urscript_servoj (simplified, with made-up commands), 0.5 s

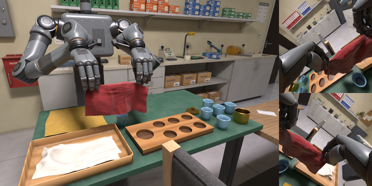R joints 34 28 -34 115 14 -87 49, 604 -76 213, 15 6 -99, 99 5 15, 0, tips 18 42 121, 24 56 124, 6 57 123, -13 54 121. L joints 32 31 -33 116 16 -86 48, 604 97 211, 15 -6 -99, -99 6 -15, 0, tips 18 -43 121, 24 -57 124, 6 -56 123, -13 -54 121. Torso joints 670. Base. Camera 1167 -159 381, -86 39 -34, 42 91 1
right: servoj([0.5855, 0.4865, -0.5980, 2.0022, 0.2417, -1.5194, 0.8495])
right: rq_move(255)
right: set_thumb([0.018, 0.042, 0.121])
right: set_index([0.024, 0.056, 0.124])
right: set_middle([0.006, 0.057, 0.123])
right: set_ring([-0.013, 0.054, 0.121])
left: servoj([0.5627, 0.5496, -0.5777, 2.0289, 0.2825, -1.4932, 0.8368])
left: rq_move(255)
left: set_thumb([0.018, -0.043, 0.121])
left: set_index([0.024, -0.057, 0.124])
left: set_middle([0.006, -0.056, 0.123])
left: set_ring([-0.013, -0.054, 0.121])
set_torso([0.670])
set_base([0.000, 0.000, 0.0000])

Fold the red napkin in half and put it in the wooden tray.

right: servoj([0.5756, 0.5664, -0.4866, 1.8798, 0.3167, -1.3282, 0.7293])
right: set_thumb([0.018, 0.045, 0.121])
right: set_index([0.025, 0.054, 0.123])
left: servoj([0.7240, 0.4102, -0.6816, 1.7628, 0.1838, -1.3767, 0.8946])
left: rq_move(253)
left: set_thumb([0.018, -0.045, 0.120])
left: set_index([0.024, -0.054, 0.123])
set_base([0.000, 0.000, -0.0002])
